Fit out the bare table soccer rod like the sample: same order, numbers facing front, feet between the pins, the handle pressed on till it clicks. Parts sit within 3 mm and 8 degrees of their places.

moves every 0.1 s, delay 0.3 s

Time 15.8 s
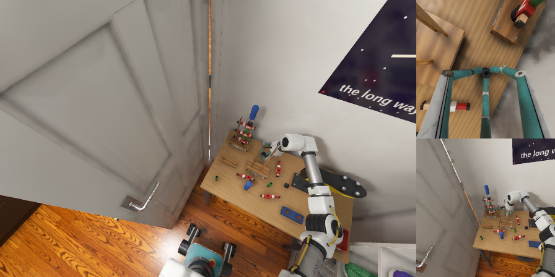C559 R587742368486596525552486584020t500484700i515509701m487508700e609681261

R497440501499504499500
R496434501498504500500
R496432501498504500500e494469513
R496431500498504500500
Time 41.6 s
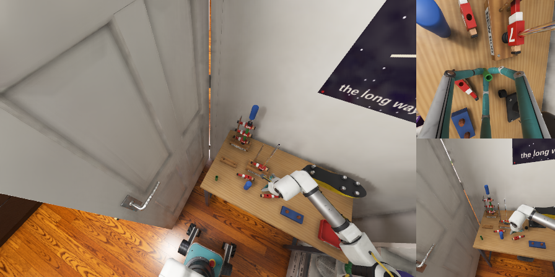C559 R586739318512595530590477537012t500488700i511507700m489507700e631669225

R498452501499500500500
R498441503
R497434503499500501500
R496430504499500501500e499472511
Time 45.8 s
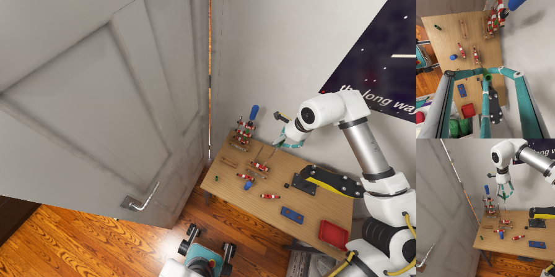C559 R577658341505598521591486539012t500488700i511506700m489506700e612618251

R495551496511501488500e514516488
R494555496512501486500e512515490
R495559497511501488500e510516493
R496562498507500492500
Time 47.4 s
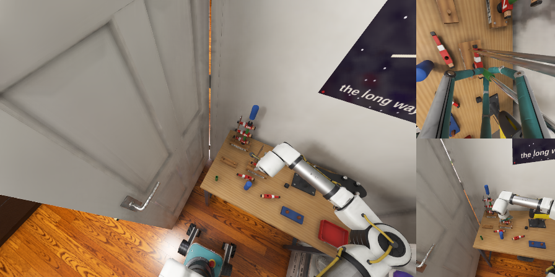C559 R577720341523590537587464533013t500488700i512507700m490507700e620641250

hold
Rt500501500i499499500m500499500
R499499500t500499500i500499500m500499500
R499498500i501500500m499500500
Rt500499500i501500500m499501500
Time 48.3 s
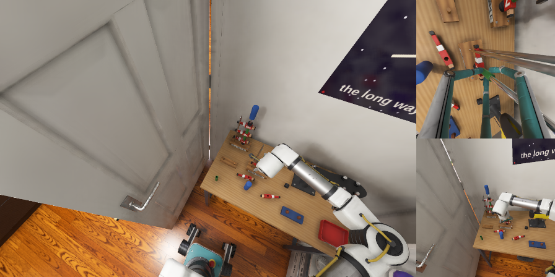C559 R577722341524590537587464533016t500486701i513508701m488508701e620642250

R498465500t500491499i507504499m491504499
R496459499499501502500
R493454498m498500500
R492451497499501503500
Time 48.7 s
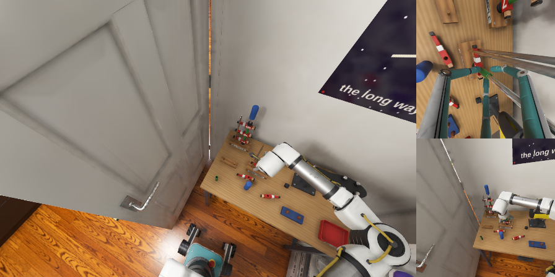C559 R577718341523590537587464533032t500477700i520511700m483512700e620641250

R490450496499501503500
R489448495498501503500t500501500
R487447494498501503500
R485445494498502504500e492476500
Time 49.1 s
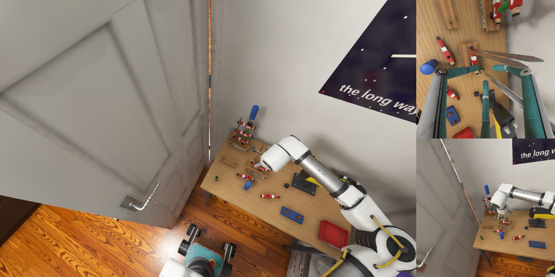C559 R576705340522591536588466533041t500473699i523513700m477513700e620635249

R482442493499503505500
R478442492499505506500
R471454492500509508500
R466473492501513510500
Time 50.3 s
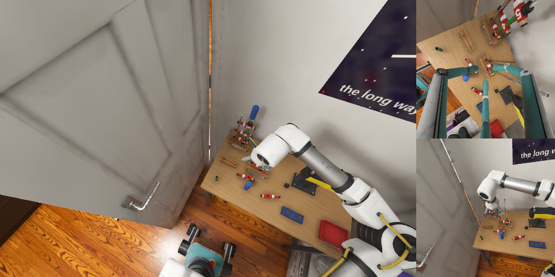C559 R555686333511594533598485510040t500474699i523513700m477513700e615626252

R502562495499495501500
R502558497499496501500e507529497
R501550498499497501500
R501542498499497500500
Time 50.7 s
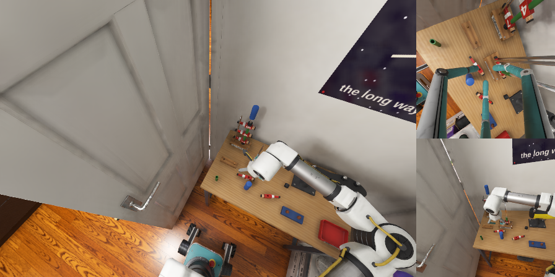C559 R555708329508594533598487512040t500474699i523513700m477513700e619636251

R500533499
R500525499
R499515499
hold
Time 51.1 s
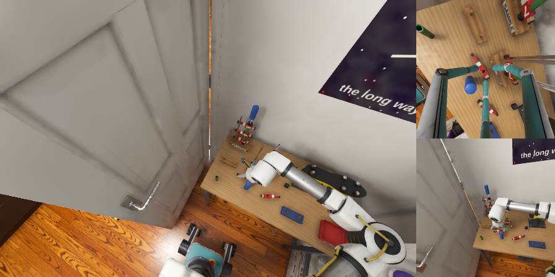C559 R556726328505595532598489517040t500474699i523513700m477513700e621645251

R499502499
hold
hold
hold
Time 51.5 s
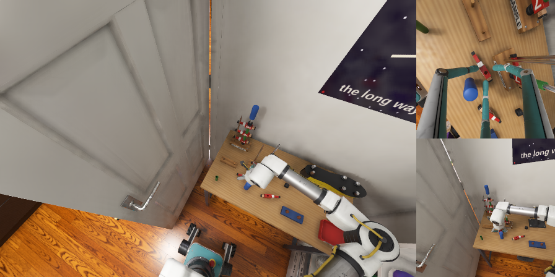C559 R556733328505595532598488518040t500474699i523513700m477513700e621648251

R501506499
R503512499
R504517499
R502517499
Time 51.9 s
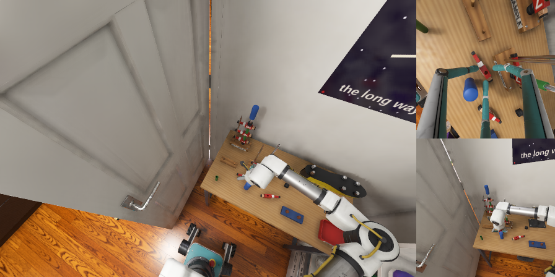C559 R556733328505595532598488518040t500474699i523513700m477513700e621649251

R500515499
R499512499
hold
hold
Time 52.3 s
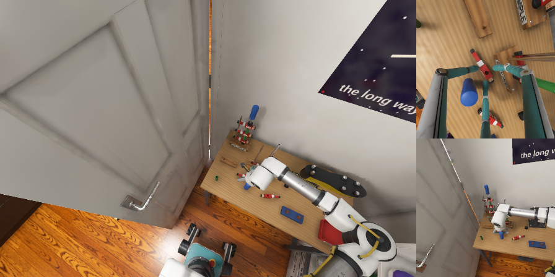C559 R557739328505595532598489518040t500474699i523513700m477513700e621651251

R499500500
hold
hold
hold
Rt500505501i495498501m505497500
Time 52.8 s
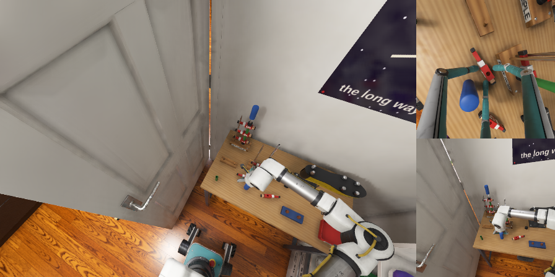C559 R558742328505595532598488518040t500474699i523513700m477513700e621653251

hold
Rt500505500i495497500m505497500
Rt500504499i494496499m504498500
Rm503498500
Ri494497499
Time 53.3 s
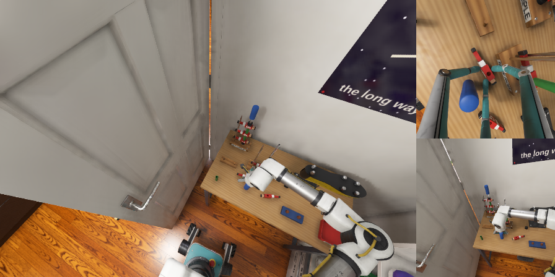C559 R558742328505595532598488518031t500478700i519511700m481511700e621653251

Rt500504500i494496499m504498499
Rt500505500i493496499m505498499
Rt500505500i493496498m507498498
Rt500505499i491495497m508498498
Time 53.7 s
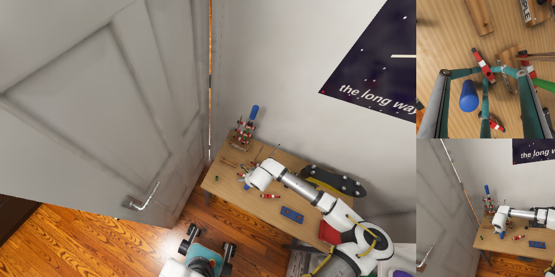C559 R558742328505595532598488518026t500481699i516509700m483509700e621653251

Rm508500498
Rt500503498m507501498
hold
hold
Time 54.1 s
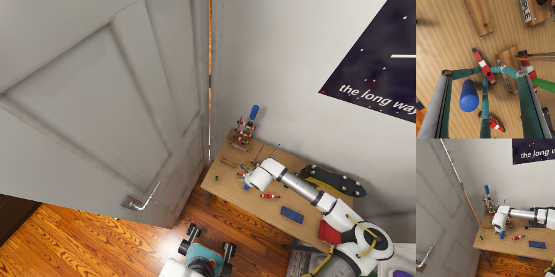C559 R558742328505595532598488518022t500483700i516509700m485508699e621653251

R499488499
R501475500
R503458501501500501500e504480491
R505446501501501501500
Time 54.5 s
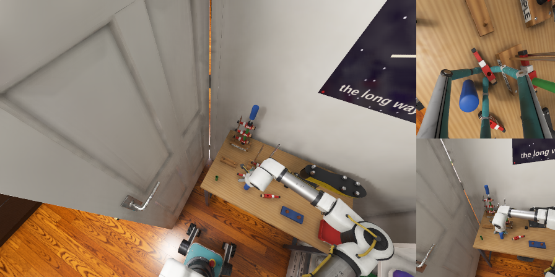C559 R558742328505595532598488518022t500483699i516509700m486508699e621653251

R506437501
R507432501500502501500
R508430501
R508429501499502500500
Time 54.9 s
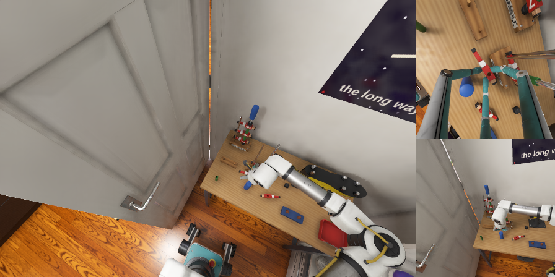C559 R559728328505594533598489517022t500484699i516509700m486508699e622647248

R506429500499502500500e499471491
R504428499499502501500e496469493
R500428497498503501500
R498428495498504500500
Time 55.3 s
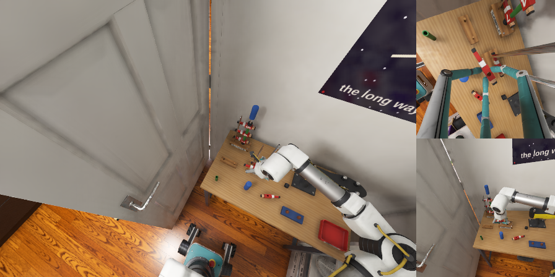C559 R562705329505595532598490515022t500484699i516509700m486508699e623638245

R497428497497504500500
R499428499497504499500
R504429504498504499500
R510432509498503499500e485472504
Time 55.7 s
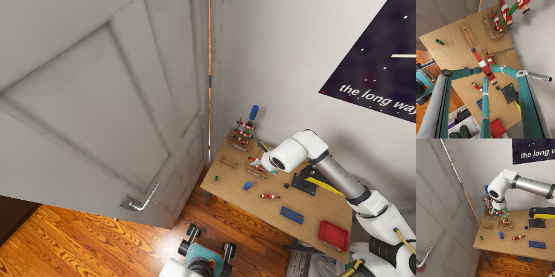C559 R562682328505595531599491512021t500484699i516509700m486508699e621627243

R517441516499503500500e486476504
R523454521
R526475524500502499500
R525493524
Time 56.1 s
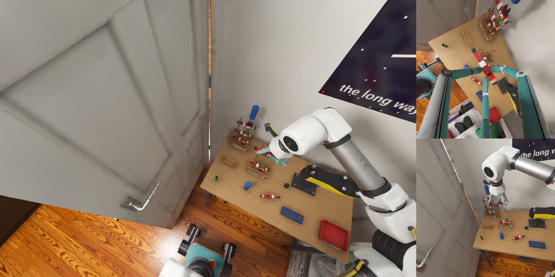C559 R565659330506596528599491508021t500484699i516509700m486508699e616618245

R519506519500501499500
R512511512
R505510506
hold
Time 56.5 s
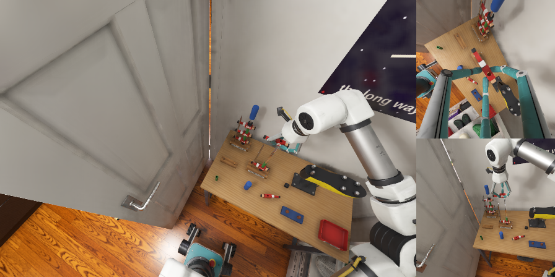C559 R574652338507596527599491506021t500484699i516509700m486508699e612614248

hold
hold
hold
R499500500500501499500
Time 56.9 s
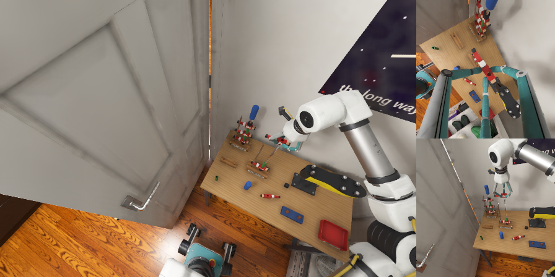C559 R576655340507596527599491506021t500484699i516509700m486508699e612615249

R499502500499501499500
R498504500499501499500
R498505500499501499500
R498506500499501499500
R498506499
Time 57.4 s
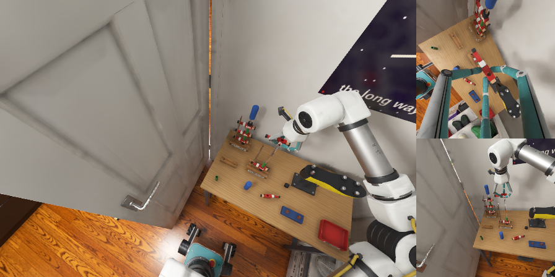C559 R576655340508596526599490505021t500484699i516509700m486508699e612615249

R498506499
R499506499
R499506499
R499505500
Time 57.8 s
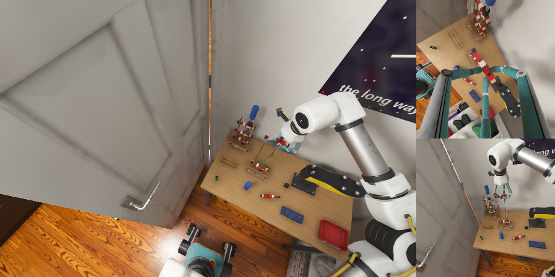C559 R576658340509596525599489504021t500484699i516509700m486508699e612616250

hold
hold
hold
hold
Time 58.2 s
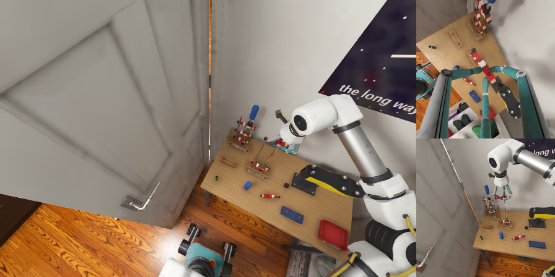C559 R576660340509596525599489504021t500484699i516510700m486508699e613617250

hold
R498509500
R498519500500500499500
R498531500500500495500
R497535499500500492500
R496536499501500490500
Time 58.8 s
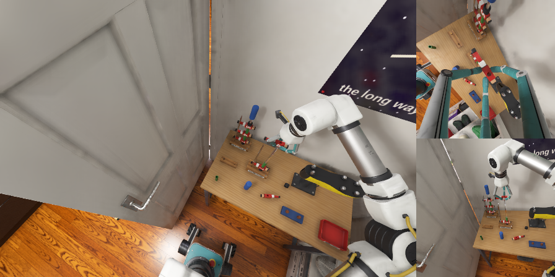C559 R576661341509596525599489504022t500484699i516510700m486508699e613618250

R495534499501500489500
R495537499501500487500e495502509
R495543500500499485500e493503512
R496552500500499487500
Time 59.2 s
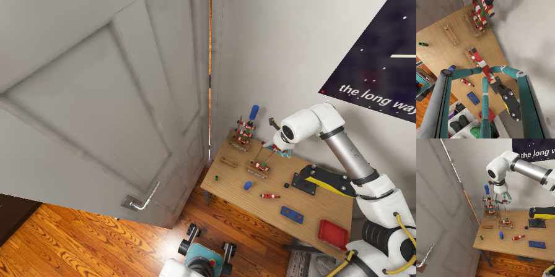C559 R576672340516595525598482504021t500484699i516510700m485507699e614621251

R497557500500499490500
R498557500
R499553500t500498501m499503501
R499544500t500497502m498506502
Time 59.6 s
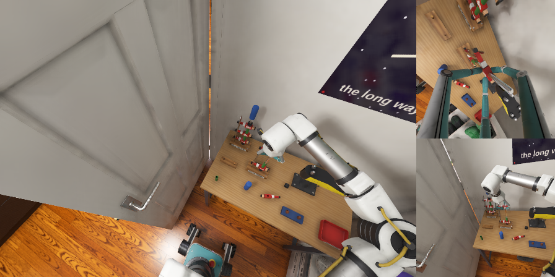C559 R576685340530592526594467505021t500484698i516511701m485507699e612621254

R499536500t500497502m499508502
R499526499t500497502m500508502
R498518499i493495497m502507500
Rt500500499m504504499
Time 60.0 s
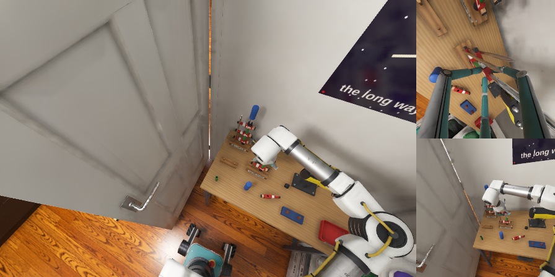C559 R576703340534590526593463505023t500483699i515511700m484507699e612628257

hold
R499500500
hold
hold
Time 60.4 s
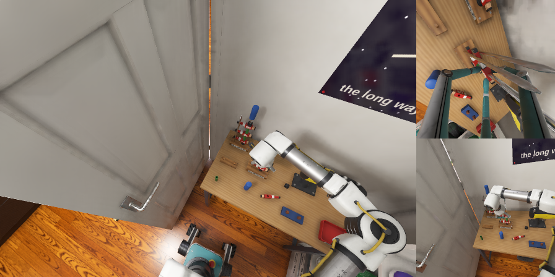C559 R576710339534590526593463505027t500480701i516510700m483512700e612632258

Rt500501500i496498499m501498500
R499498500t500501500i500500501m500501500
Rt500499500i501501500m499501500
R498497499t500498500i502501500m499502500
Rt500497500i502501499m498503500
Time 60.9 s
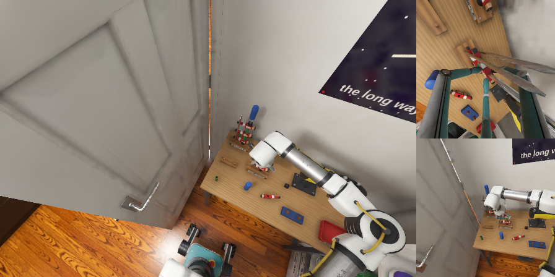C559 R576710340534590526593463505027t500481700i516510700m483511700e613632258

R498495499t500496500i502501500m497503500
R493493498502500501500t500495500i505502500m496502500
R487490495503499503500t500497500i504501500m498500500
R483489489505497507500i503500499m499499499
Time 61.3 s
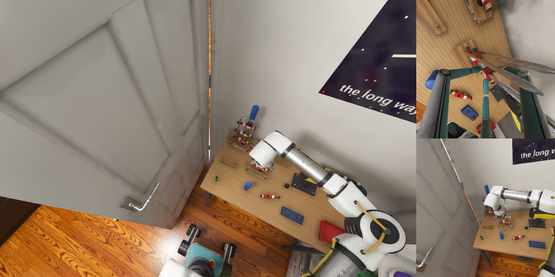C559 R576710339534590526593463505031t500479700i518512700m481512700e612632258

R482491482507495510500
R477495474508492512500
R469499467507488512500e522508467
R457502467502485508500
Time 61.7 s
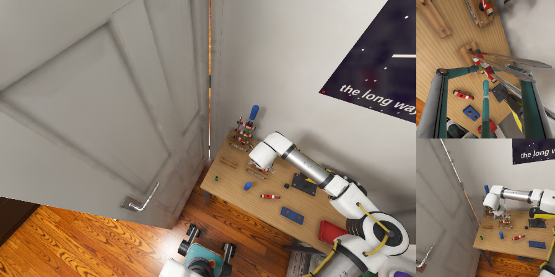C559 R572708338531590529594466505039t500475700i522513700m478514700e614631256

R448505470497483503500
R440507477494482498500
R436508484492482495500
R434507490492482495500
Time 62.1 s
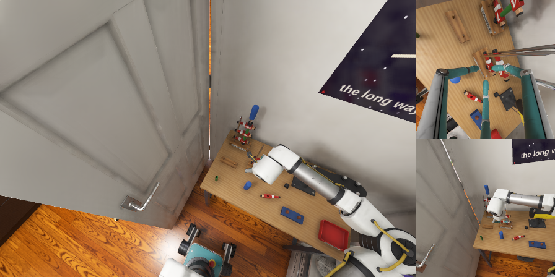C559 R562707330516591539596477514039t500475700i522513700m478513699e620633247

R434508496493482496500
R436510501495482498500e464502540
R439513504497483500500e466504535
R444518505498484501500e471510530
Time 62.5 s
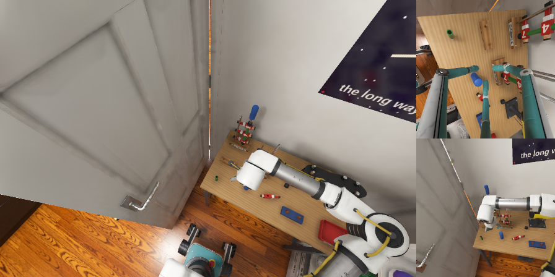C559 R542710323512593535590476535039t500475700i522513700m478513699e612632259

R452522505499486501500
R462526504500488501500
R471526502501491501500
R481524501501494501500
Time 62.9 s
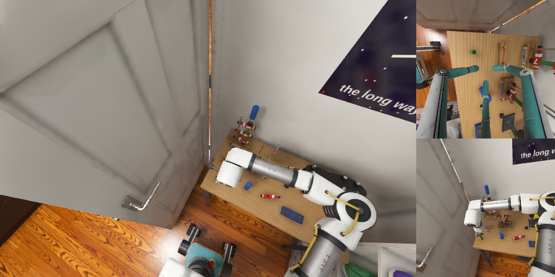C559 R522715324507595532581476553039t500475700i522513700m478513699e600632272

R489520500
R494513500500498500500
hold
hold
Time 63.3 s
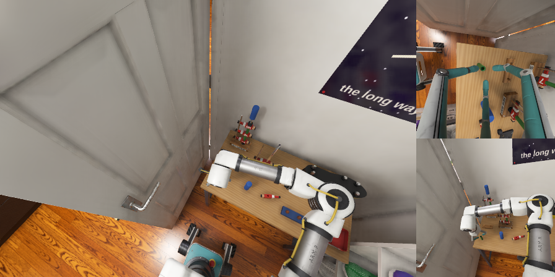C559 R512723325502595532575477562039t500475700i522513700m478513699e594638278

hold
hold
R502506500500501500500
R504513501500502500500
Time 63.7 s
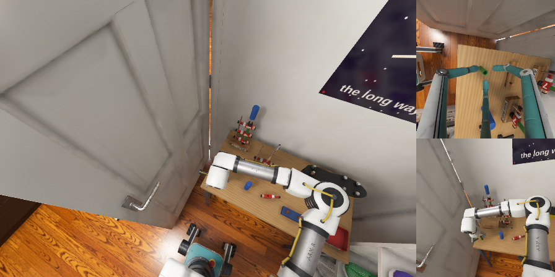C559 R510727325502595532574477564039t500475700i522513700m478513699e593640279

R505520502
R503523502
R502522501500501500500
R500519500
R499515499
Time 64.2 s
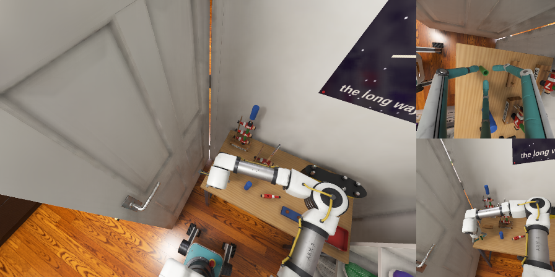C559 R511730325502595532575477563039t500475700i522513700m478513699e593642279

R499512499
hold
hold
hold
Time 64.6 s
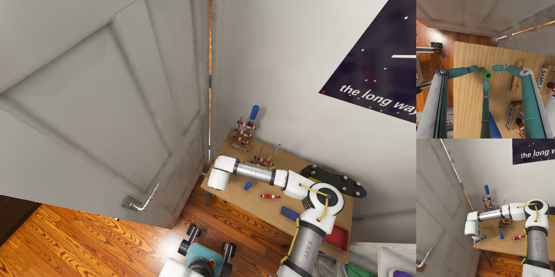C559 R512737326502595532575477562039t500475700i522513700m478513699e593646279

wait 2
Rt500506501i494497501m506496501
Rm505497501
Rt500506501i494497501m506497501
Rt500508499i493496499m507496499
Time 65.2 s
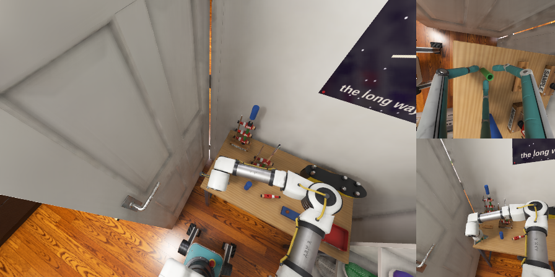C559 R512739325502595532575477562039t500475700i522513700m478513699e593647279

Rt500508499i493496499m507495499
Rt500506499m506496499
Rt500503500i496498500
Rt500505499i494496499m505497499
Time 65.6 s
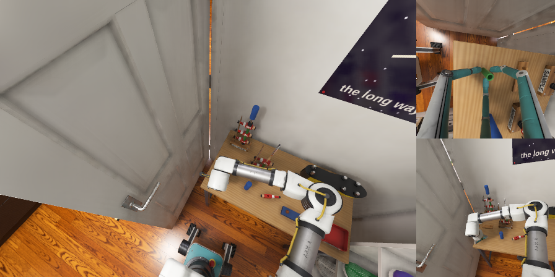C559 R512739325502595532575477562022t500483701i515509700m485509700e593647279

Rt500507499i492495498m507496499
Rt500508498i490494497m508496499
Rt500509497i490493496m509495498
Rm510494496
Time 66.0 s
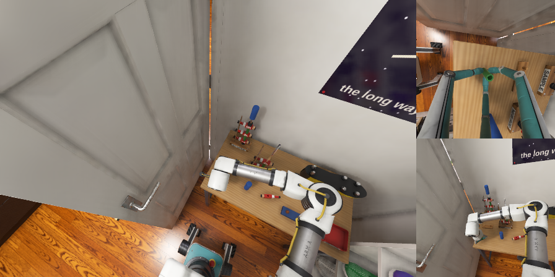C559 R512739325502595532575477562014t500487700i512507701m488507700e593647279

Rt500507497m509495496
hold
hold
hold
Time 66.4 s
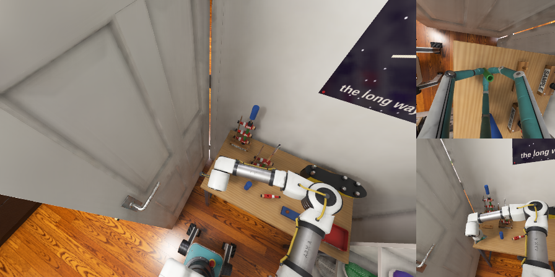C559 R512739325502595532575477562012t500489700i511507701m489507701e593647279

R499500500
hold
hold
R500490500
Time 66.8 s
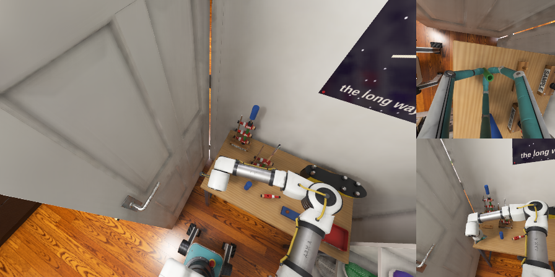C559 R512739325502595532575477562012t500489700i512507701m489506700e593647279

R503478501
R509463502500501500500
R514452503500502500500
R520445504499503500500e517471482
